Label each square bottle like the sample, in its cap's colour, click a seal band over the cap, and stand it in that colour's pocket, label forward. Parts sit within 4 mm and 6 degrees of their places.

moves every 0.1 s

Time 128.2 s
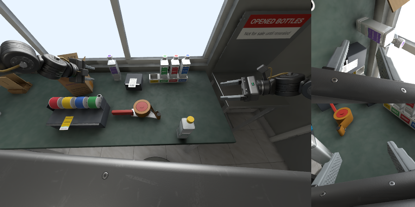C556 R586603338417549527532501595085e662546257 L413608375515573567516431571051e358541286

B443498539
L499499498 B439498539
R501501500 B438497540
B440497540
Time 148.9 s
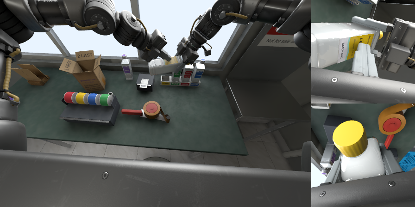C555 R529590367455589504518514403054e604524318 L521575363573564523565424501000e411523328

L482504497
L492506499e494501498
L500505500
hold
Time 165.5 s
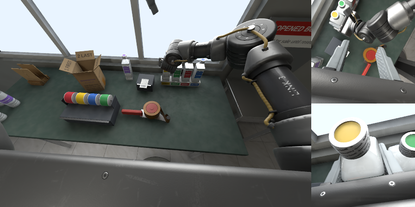C555 R525611413505550587600500495054e572543328 L504533370545589510521500402050e433483308

R500509506
R500510502
R500510500
R500510499
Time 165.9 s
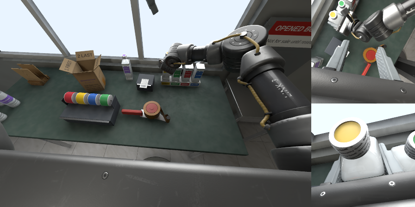C555 R526615415505550587600500495054e571546329 L504533370545589510521500402050e433483308

R499506498
hold
hold
R500498499
hold
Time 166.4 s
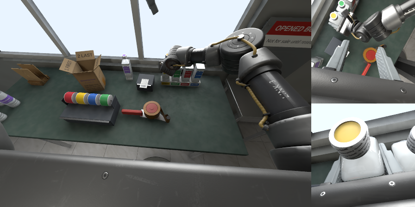C555 R525617415505550587600500495054e570548329 L504533370545589510521500402050e433483308

R500503499
R500510499
R500515499501500501500
R500516499
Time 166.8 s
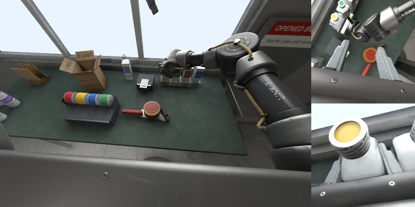C555 R525622415504549587600500495054e570550329 L504533370545589510521500402050e433483308

R501513499500500500510
R500506499499500500509
hold
R500500498
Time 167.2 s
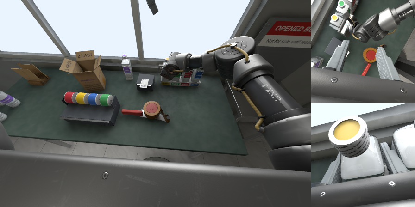C555 R525625415504550587600501495063e569553329 L504533370545589510521500402050e433483308

hold
hold
R500498495e500495501
R499492487e503489499
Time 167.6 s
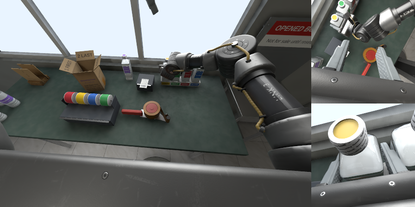C555 R526624414504550587600501495063e570552329 L504533370545589510521500402050e433483308

R498487478
R498483472
R499483470
R499481470
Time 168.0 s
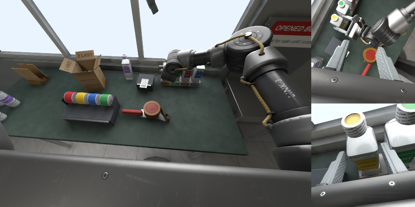C555 R525617403504550587600501495063e574546329 L504532370545589510521500402050e433483308

R499475472
R499464475
R498458476e500474497
R498458473e493464495
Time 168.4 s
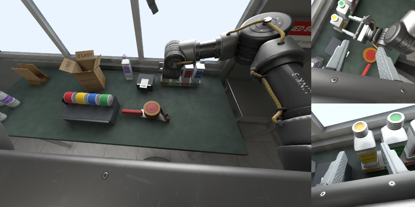C555 R524603392504550587600501495063e576539328 L504532370545589510521500402050e433483308

R498469474e486460493
R498483477e482466493
R500494484e485479495
R500498492e492490497
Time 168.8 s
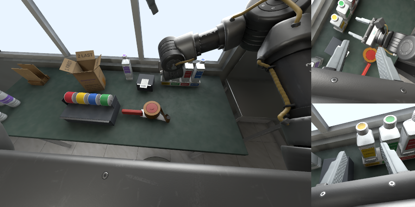C555 R524596384504549587600501495063e571526326 L504532370545589510521500402050e434483309

R501500498500500500500e497497499
hold
hold
hold
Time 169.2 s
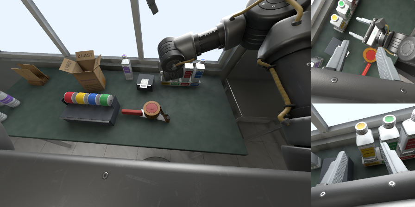C555 R524596383504549587600501495063e570525325 L504532370545589510521500402050e433483308

hold
R499500500
hold
hold
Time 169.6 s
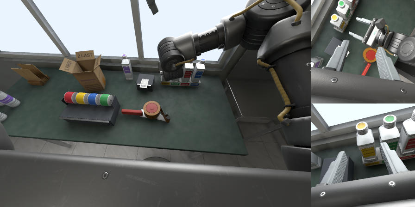C555 R524596383504550587600501495063e570525325 L504532370545589510521500402050e433483308

R500500500
hold
hold
R500500500
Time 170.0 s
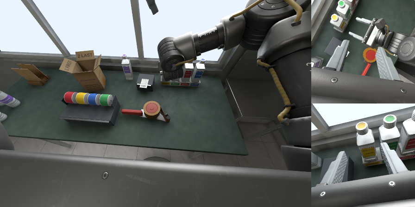C555 R524596383504550587600501495063e570525325 L504532370545589510521500402050e433483308

hold
hold
hold
hold
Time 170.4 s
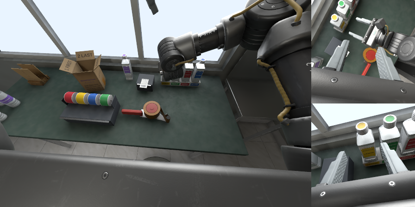C555 R524596383504550587600501495063e570525325 L504532370545589510521500402050e433483308

done
